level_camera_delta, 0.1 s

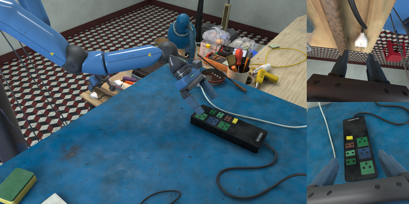R 192 593 748, 63 64 -44, -59 2 -81, 94. L -308 856 1210, -40 82 42, -72 0 -69, 43. Camera 928, 1 62 78, 100 -1 0

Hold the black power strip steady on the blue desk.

R500511500502500498500 L500500500
